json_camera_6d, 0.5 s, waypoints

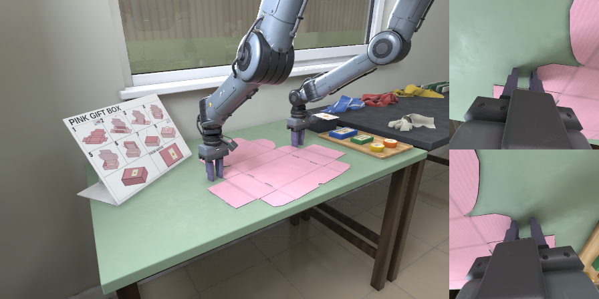R 325 -27 1189, 6 92 38, 80 -27 54, 28. L -33 93 942, 5 93 36, 79 -25 55, 27. Base. Camera 446, -6 -93 -37
{"right": {"position": [0.325, -0.027, 1.189], "rotation": [-0.599, -0.270, 0.754, 0.798, -0.273, 0.536], "gripper": 0.028}, "left": {"position": [-0.033, 0.093, 0.942], "rotation": [-0.609, -0.263, 0.749, 0.792, -0.255, 0.554], "gripper": 0.027}, "base": [0.000, 0.000, 0.000]}

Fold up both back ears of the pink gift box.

{"right": {"position": [0.315, -0.053, 1.171], "rotation": [-0.603, -0.270, 0.751, 0.796, -0.266, 0.544], "gripper": 0.030}, "left": {"position": [-0.024, 0.061, 0.938], "rotation": [-0.605, -0.267, 0.750, 0.794, -0.265, 0.547], "gripper": 0.030}, "base": [0.000, 0.000, 0.000]}
